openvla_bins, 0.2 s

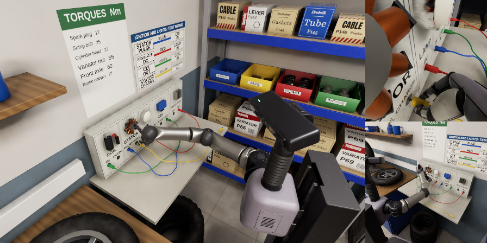R -228 119 1137, -68 52 51, 51 -15 84, 1, tips 11 30 104, 14 49 105, 6 37 54, -8 35 48. Base. Camera 810, 1 -83 -56

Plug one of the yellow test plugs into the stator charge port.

124 127 130 128 128 128 0 128 128 128 128 127 128 128 129 127 128 129 127 128 128 128
